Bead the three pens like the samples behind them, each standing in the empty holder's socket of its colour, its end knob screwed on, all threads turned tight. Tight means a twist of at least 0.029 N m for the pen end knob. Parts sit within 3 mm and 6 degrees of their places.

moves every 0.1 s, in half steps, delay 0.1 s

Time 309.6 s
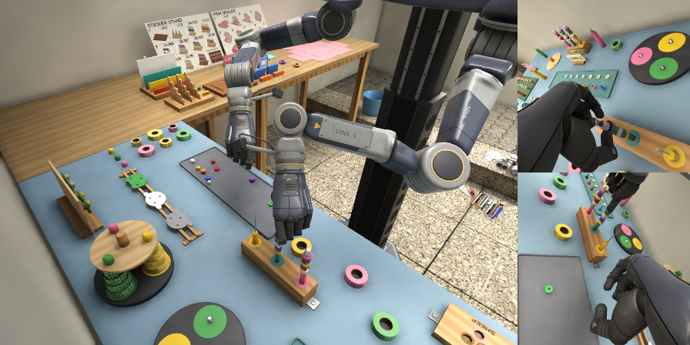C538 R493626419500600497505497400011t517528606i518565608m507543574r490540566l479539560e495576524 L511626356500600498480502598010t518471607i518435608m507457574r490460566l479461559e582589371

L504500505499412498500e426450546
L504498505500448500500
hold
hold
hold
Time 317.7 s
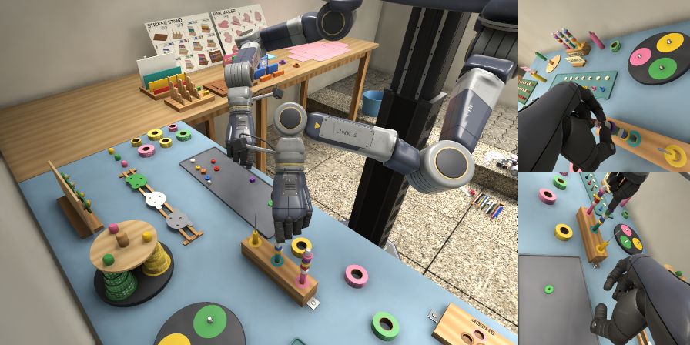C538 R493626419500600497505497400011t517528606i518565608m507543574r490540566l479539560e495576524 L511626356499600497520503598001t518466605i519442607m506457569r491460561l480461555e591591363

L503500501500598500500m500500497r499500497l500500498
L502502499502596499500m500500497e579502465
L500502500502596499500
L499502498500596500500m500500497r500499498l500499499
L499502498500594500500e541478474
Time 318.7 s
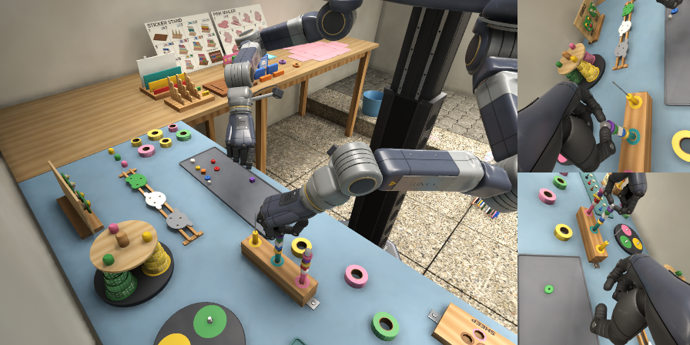C538 R493626419500600497505497400011t517528606i518565608m507543574r490540566l479539560e495576523 L510626356498600501592502461002t518466606i518443607m506456563r490459557l478459551e610584350

L501502502500594500500
L500502504500592500500
L500502504501586497500
L502500504501556497500
L502500506502522499500
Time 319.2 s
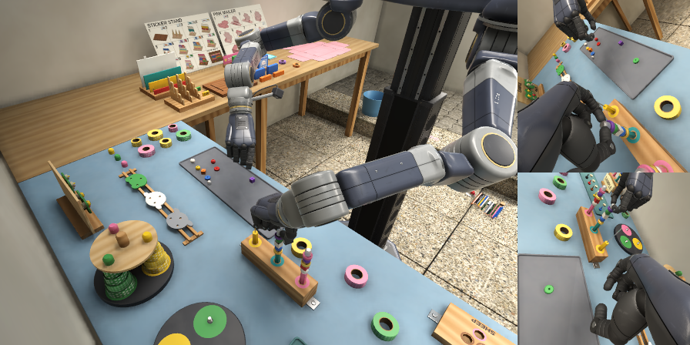C538 R492626419500600497505497400011t517528606i518565608m507543574r490540566l479539560e495576524 L509626356498600502540502408002t518466606i518443608m506455563r490458556l478458551e589575355

L503500503
hold
hold
L503500503
Lt499497499i500503499r500499500
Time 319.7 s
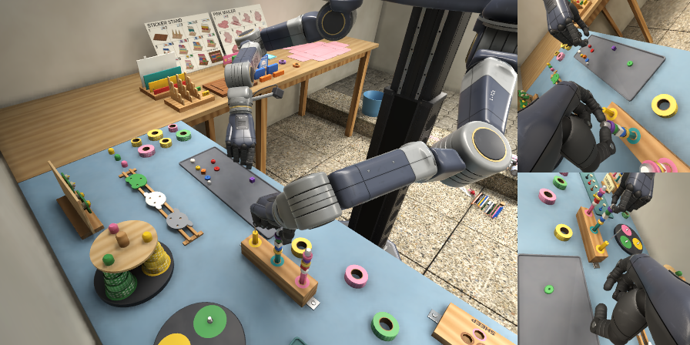C538 R493626419500600497505497400011t517528606i518565608m507543574r490540566l479539560e495576524 L509626356498600502538503408002t518466606i518443608m506455563r490458556l478458551e588574355

Lt500499500i500501500r500499500
Lt500501500i500499500r500501500
Lt501503501i500497500r500501500
Lt500504500i499496500
Lt500505502i499496500
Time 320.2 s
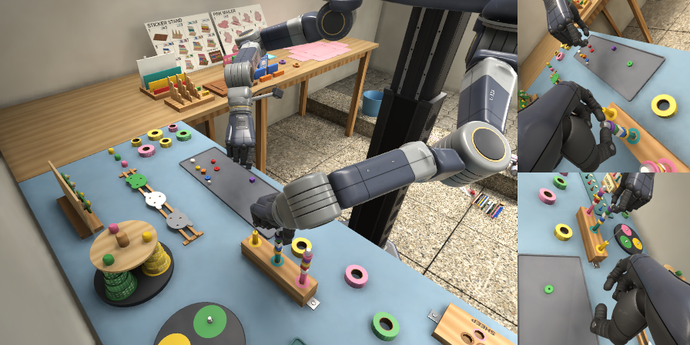C538 R493626419500600497505497400011t517528606i518565608m507543574r490540566l479539560e495576524 L510626357499600502538502408006t518468606i518440608m506455563r491458556l478458551e588574356

Lt500502500i500496500m500501503r500501502l500501501
Lt500501500i500497500m500501507r500501506l500501503
L503498501500490500500m500502507l501503504
L504500500500458500500t499500500m500501507l501501506e550520479
L504500498500426500500m500500505r500500502l500500504
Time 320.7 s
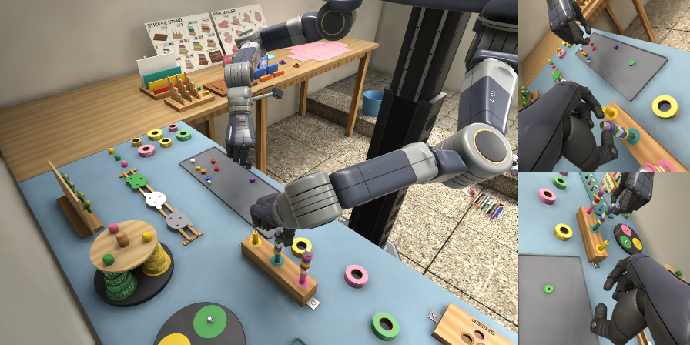C538 R492626419500600497505497400011t517528606i518565608m507543574r490540566l479539560e495576524 L509626357499600502551502414010t518471607i518436608m506457571r491459562l479461555e593576353

L506498500500412500500r500500502l500500503
L504496500501406502500l500500502
L503496503501408502500m500500501r499500502
L503498503501412502500r499500502l500500502e541536509
L503498501500414500500
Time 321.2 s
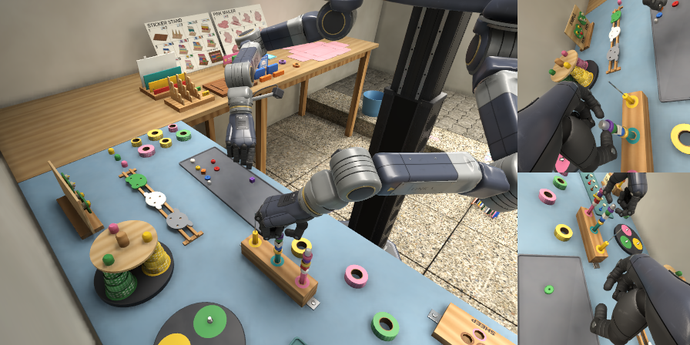C538 R493626419500600497505497400011t517528606i518565608m507543574r490540566l479539560e495576524 L510626356498600500598502482010t517471607i518436608m506457574r490460565l478461559e613587351

L502498499500416500500
L504498500500414500500r500500501
L503498501500408500500
L503498501498402501500
L503500501498402501500e430504529
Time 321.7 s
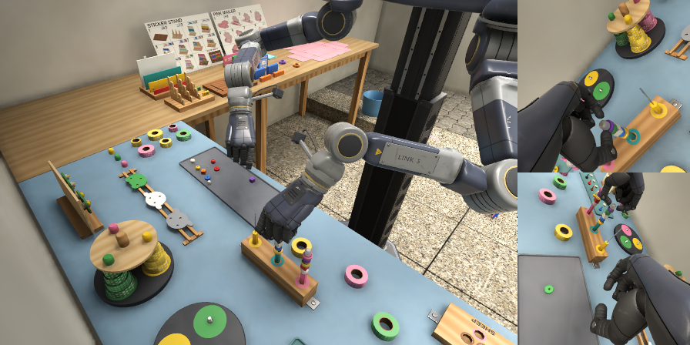C538 R493626419500600497505497400011t517528606i518565608m507543574r490540566l479539560e495576524 L511626356498600499578503563010t517471607i518436608m506457574r490460566l478461560e608594357

L503500501499402498500
L504500500499402498500e412482533
L505498502499402498500e409472536
L503496503499400498500
L503498503500402500500
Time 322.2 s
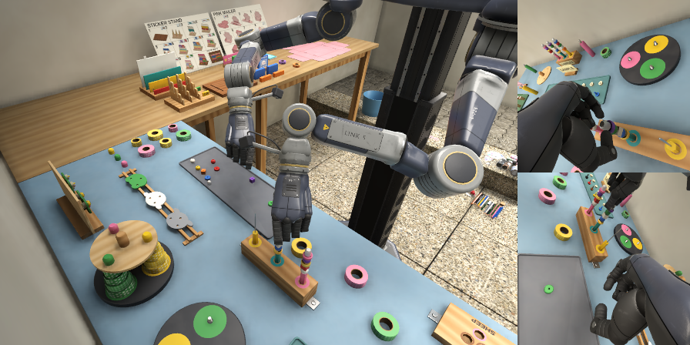C538 R493626419500600497505497400011t517528606i518565608m507543574r490540566l479539560e495576524 L511626356500600498495502600010t517471607i518436608m506457574r490460566l478461560e585589367

L503500503500402500500e417462556
L504500505499418498500
L503498503499458498500
L504498500500488500500
hold
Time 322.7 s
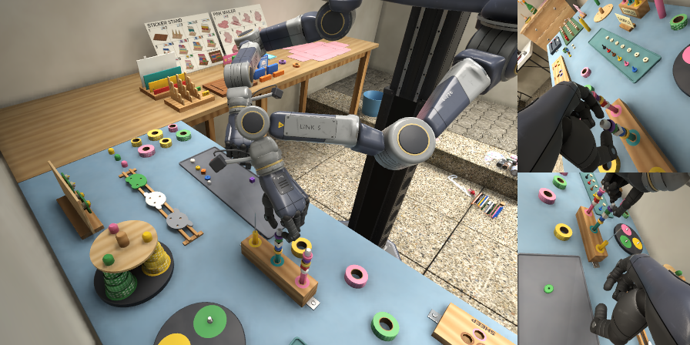C538 R492626419500600497505497400011t517528606i518565608m507543574r490540566l479539560e495576524 L511626357502600498442503581010t517471607i518436608m506457574r490460566l478461560e572583377

hold
hold
L500500500t500497500i500503500
L499498498t500495500i500505500
Li500505500
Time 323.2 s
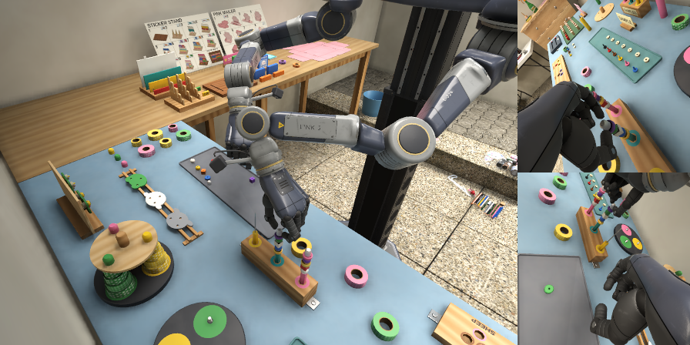C538 R492626419500600497505497400011t517528606i518565608m507543574r490540566l479539560e495576524 L511626357502600498442503581006t517468607i518438608m506457574r490460566l478461560e572582377

Li500505500
Lt500498500i501505500
L502500499500508500500t500501500i500501500
L504500498501542502500t500500498i500502498m500500499r500500499l501500499
L506500498501578502500t501497497i501504497m500500497r500500497l501500497
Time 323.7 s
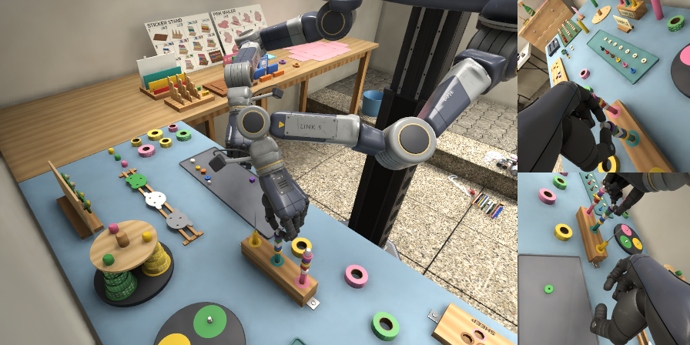C538 R492626419500600497505497400011t517528606i518565608m507543574r490540566l479539560e495576524 L510626357501600498454503589003t517467607i518442608m506457574r490460566l478461560e575585375

L506500500500594500500e576532444
L504500500500596500500t501496499i501504499m500500497r500500497
L504500500500596500500t500496499m500500497r500500497l501500497
L502500499500598500500i500504499m500500497e585514454
L500500500500598500500i500505498m500500497r500500497
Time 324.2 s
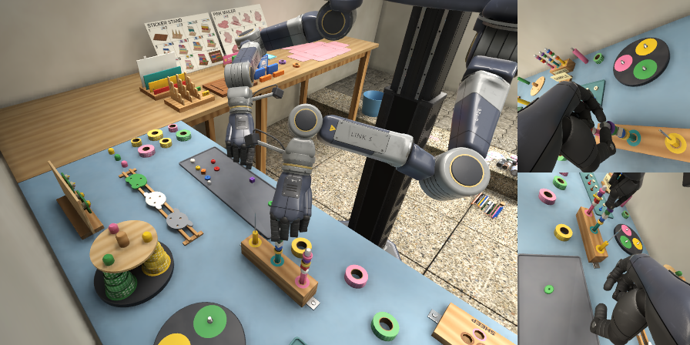C538 R493626419500600497505497400011t517528606i518565608m507543574r490540566l479539560e495576524 L511626356499600497543503590001t518466606i519443608m506457569r490460561l479461555e598592361

L502500499502596499500t500495498m500500497r500499497l500500498
L502502499502596499500e567492469
L500502500500596500500m500500497r500499497l500499498
L499502498501592502500
L499502498503586501500
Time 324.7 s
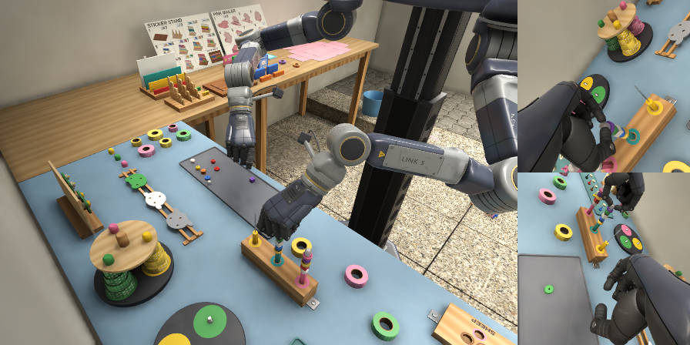C538 R493626419500600497505497400011t517528606i518565608m507543574r490540566l479539560e495576524 L510626356498600499598503521001t518466606i518443608m506456565r490459557l479460552e614589353

L499502498502584499500t500496498m500499498r500499499l500499499
L499502498502584499500
L500502500502586499500
L501502502502592499500r499499499l500499499
L499502503502596499500
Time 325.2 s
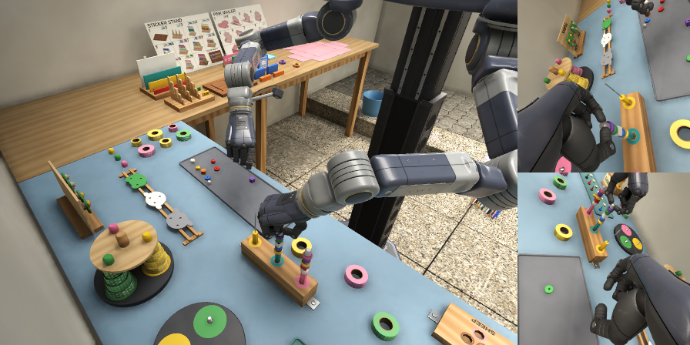C538 R493626419500600497505497400011t517528606i518565608m507543574r490540566l479539560e495576523 L510626356498600501581502442002t518466606i518443608m506455563r490458556l478459551e606583351

L499502503502594499500
L500500504502578499500
L502500504502544499500
hold
hold
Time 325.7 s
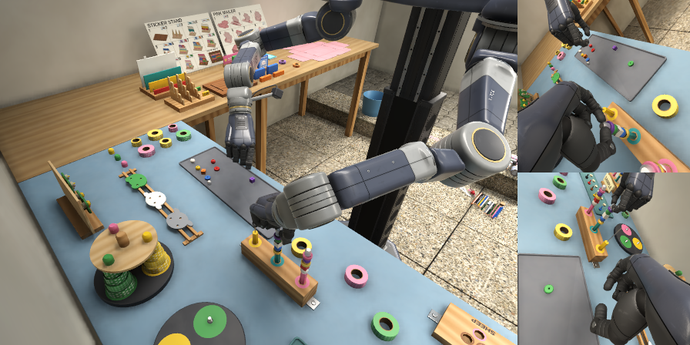C538 R492626419500600497505497400011t517528606i518565608m507543574r490540566l479539560e495576524 L509626357498600502538503408002t519466606i518443608m506455563r489457556l478458551e588574355

Li501504498
L503500503t499498499i500502499
Lt500501500i500499500
Lt500502500i500498500
Lt500504500i499497500
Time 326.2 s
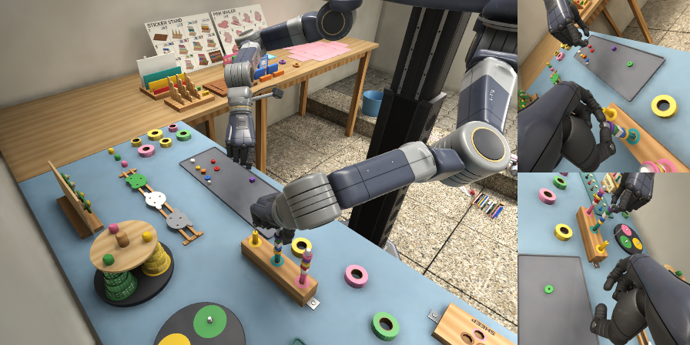C538 R493626419500600497505497400011t517528606i518565608m507543574r490540566l479539560e495576524 L509626357499600502538503408003t518467606i518442608m506455563r489457556l478458551e588574356

Lt500505500i499496500
Lt500503500
Lt500501500i500496500m500501505r500500503l501502504
Lm500500506r500501504l500501503
L503500501500474500500t499499500i500498500m500499507r501502507l501502506e531510485
